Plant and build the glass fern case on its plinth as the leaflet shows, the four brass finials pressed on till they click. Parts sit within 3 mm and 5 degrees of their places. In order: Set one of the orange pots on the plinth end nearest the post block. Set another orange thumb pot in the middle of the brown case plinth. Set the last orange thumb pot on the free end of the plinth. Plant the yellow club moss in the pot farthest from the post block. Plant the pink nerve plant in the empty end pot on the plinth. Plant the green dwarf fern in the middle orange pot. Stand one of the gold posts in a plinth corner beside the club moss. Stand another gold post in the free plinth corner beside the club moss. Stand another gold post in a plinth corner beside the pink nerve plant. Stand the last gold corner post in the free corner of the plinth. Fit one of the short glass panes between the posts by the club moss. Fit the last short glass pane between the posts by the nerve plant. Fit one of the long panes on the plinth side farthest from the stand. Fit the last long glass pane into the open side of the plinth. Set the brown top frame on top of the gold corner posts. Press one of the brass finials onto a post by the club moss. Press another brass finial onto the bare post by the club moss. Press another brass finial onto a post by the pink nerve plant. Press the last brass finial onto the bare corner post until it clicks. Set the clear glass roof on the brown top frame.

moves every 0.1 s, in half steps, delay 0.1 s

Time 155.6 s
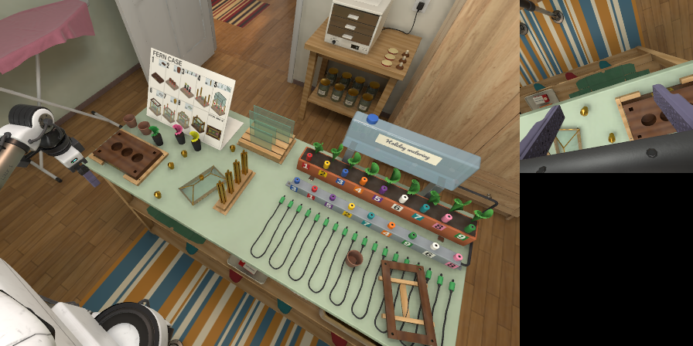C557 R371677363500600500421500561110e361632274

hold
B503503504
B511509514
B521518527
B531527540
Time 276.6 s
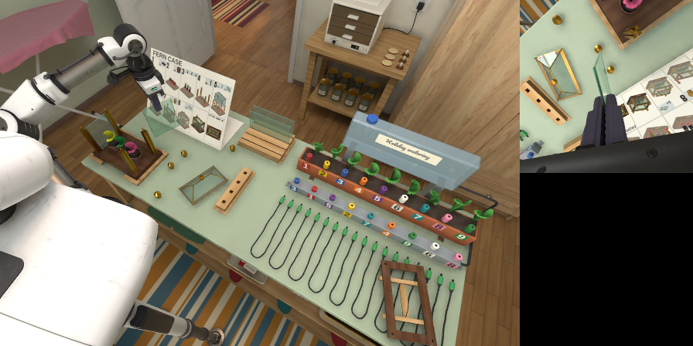C557 R416659415500600500436500577002e352624356

R401480480500464500500e451516445
R401486480500464500500e456522450
R412498482500468500500e462518451
R435516486500476500500e472506454
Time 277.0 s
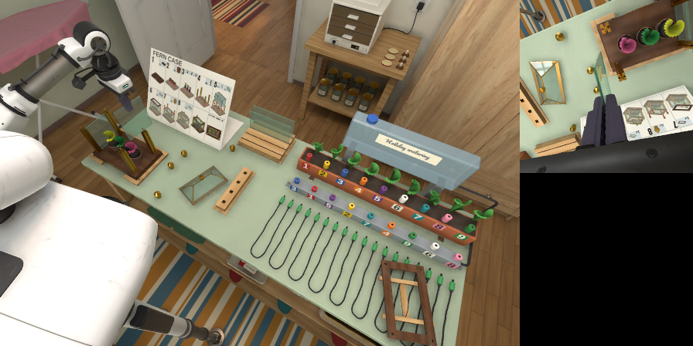C557 R394657411500600501417500556002e342628344

R460522492498486500500e484496464
R483512497
hold
hold
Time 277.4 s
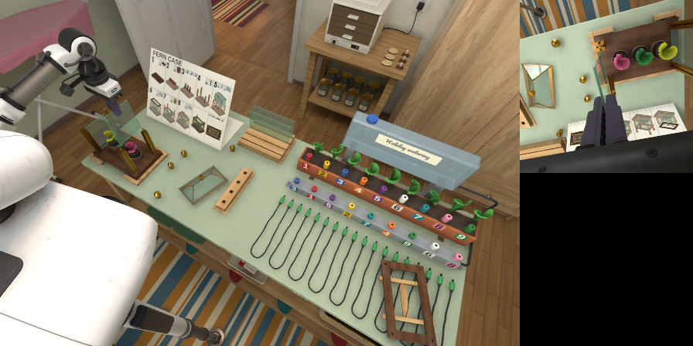C557 R391659410500600500415500553002e340627340

R497506494
R492512491
R495520493
R500526498
R500534502
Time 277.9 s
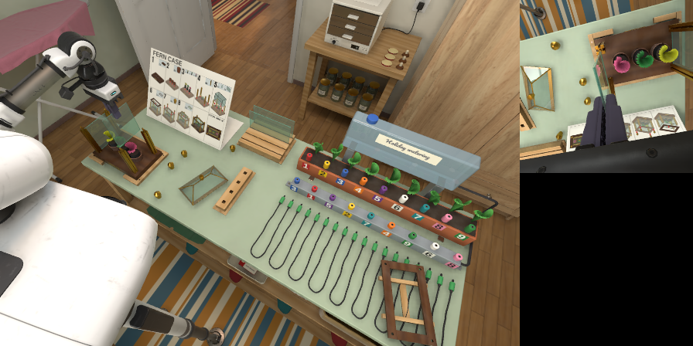C557 R390661408499600499415500553002e339628339

R501542504
R498536500
hold
hold
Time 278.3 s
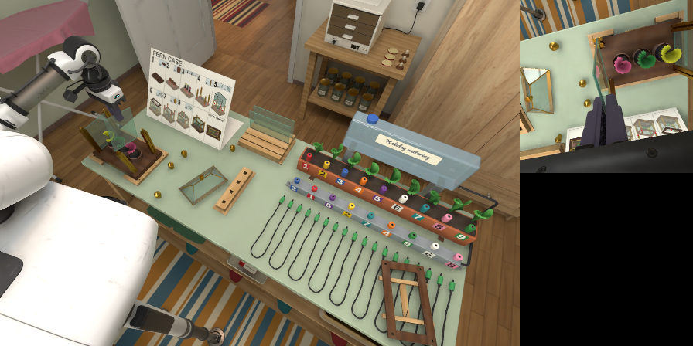C557 R390664409499600499415500553003e339630339

R498520500
R498518500
R498508500
R498498500e498496490
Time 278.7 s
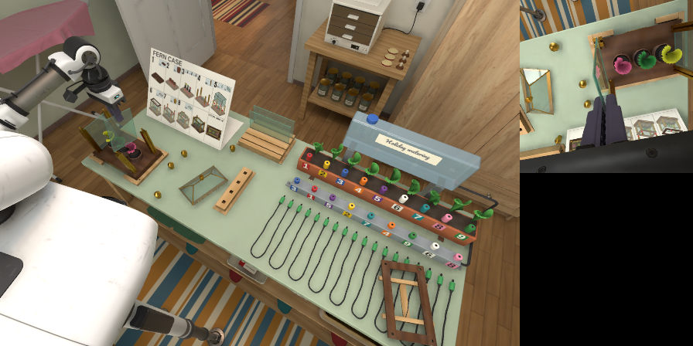C557 R390664409499600499415500553002e339630339

R500488498
R500480498
R502472500
R502474500
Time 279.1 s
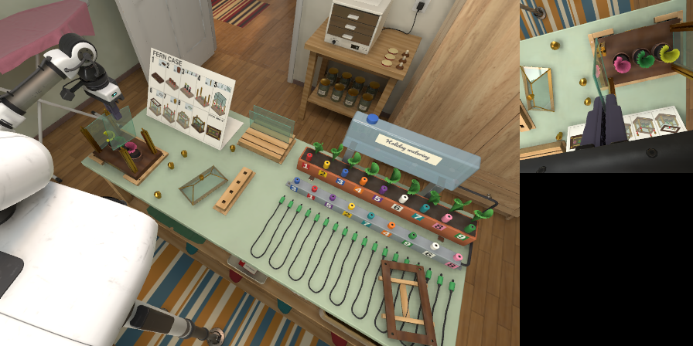C557 R390660409500600500415500553002e339628338

R502484500
hold
hold
hold
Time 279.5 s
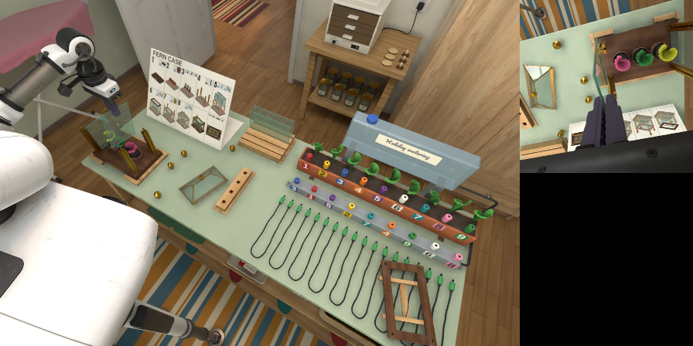C557 R390658409500600500415500553002e340627339

hold
hold
R498500500
hold
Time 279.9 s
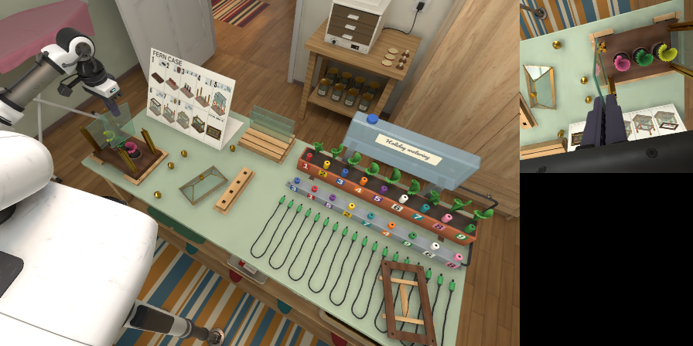C557 R390658409500600500415500553002e340627339

hold
hold
R529494505502488500500e509498519
R562490510504476499500e519500540
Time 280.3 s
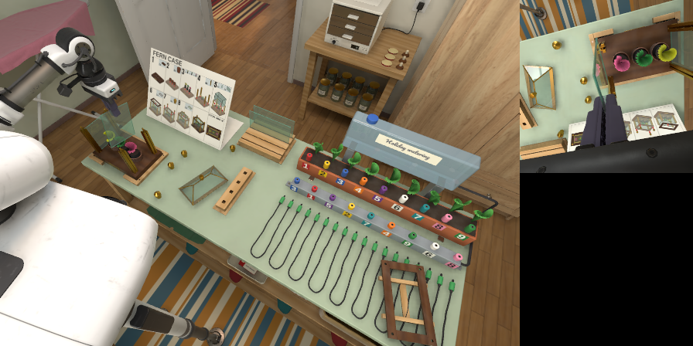C557 R392658409500600500413500550002e340627340

R585502515504468499500
R594518515504464497500
R598528517506462497500e534506559
R600532516506462497500e537510563
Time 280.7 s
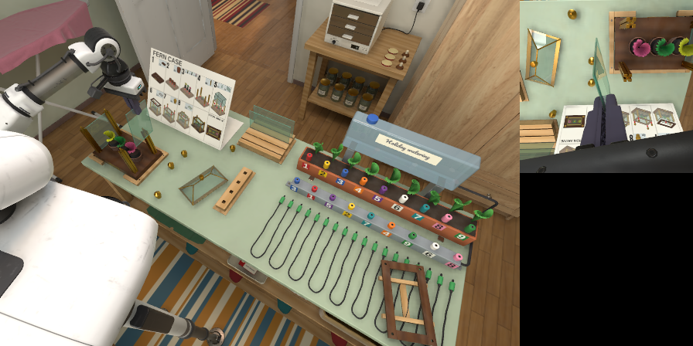C557 R411660412500600504404499526002e347626351

R600534516506462497500e545494555
R598532517506462499500e550498559
R598532517506462499500e555510566
R598534517506462499500e561508563
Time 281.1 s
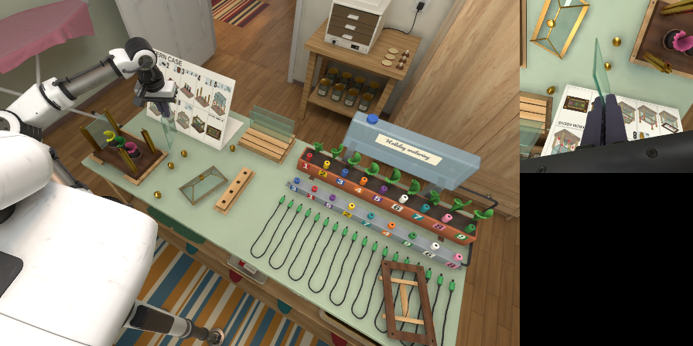C557 R432668416499600508400499499002e357627364

R598532517506462499500e567516566
R596532515504462501500e573514563
R596534517504462501500e580502554
R596532517506462501500e583510551
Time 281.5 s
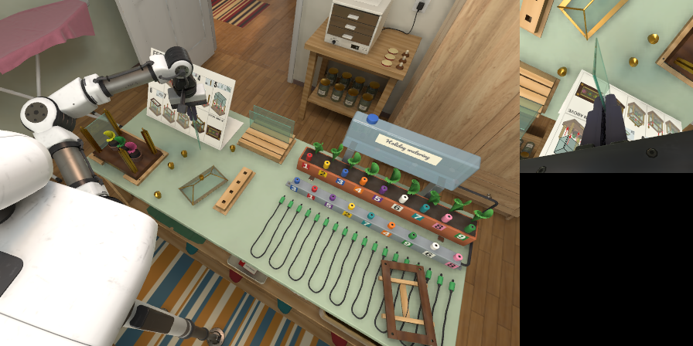C557 R453675420495599511404499471002e373629378

R598532515506462501500e588524553
R598534515506462501500
R596534517504462501500
R596532515504464501500
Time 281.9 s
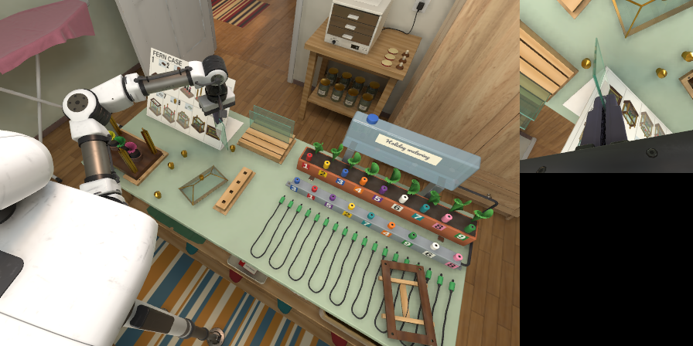C557 R474682423491599513416499445002e393632388

R596532515505464503500
R596532515505462503500e610508515
R596532515505462503500e613512508
R593532513505464503500e610520502
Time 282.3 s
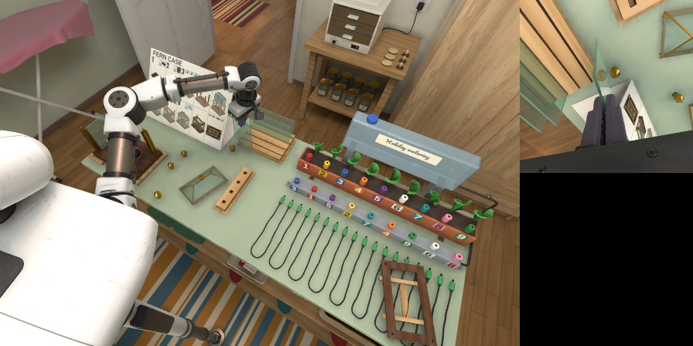C557 R494689426484598512434499424002e417635391

R579530512504470501500e595522499
R558524511504476501500
R532512507
R511504502500496500500
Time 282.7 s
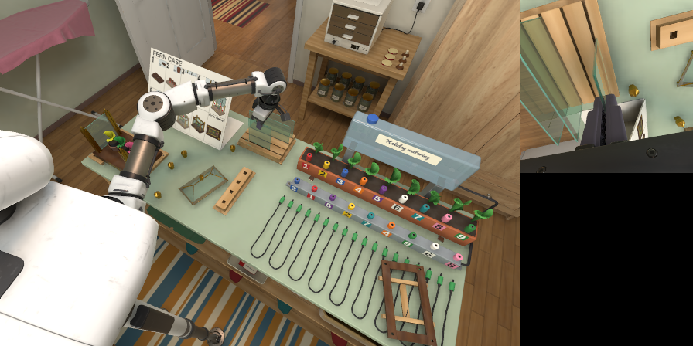C557 R507695428480597512448500414002e433639391

hold
hold
R500504500
R502510500
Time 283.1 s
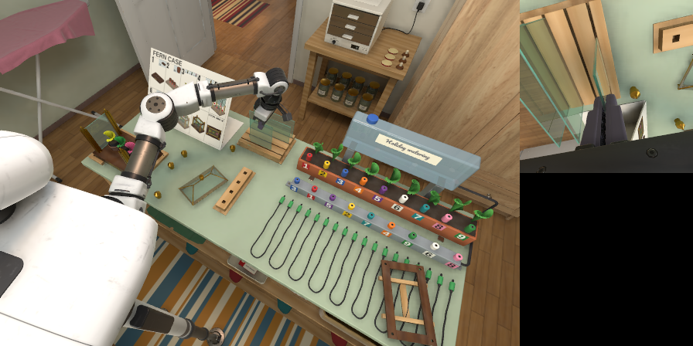C557 R507695428481597511449500414002e433639391

R502514500
R500514500
R500516498
R500514498
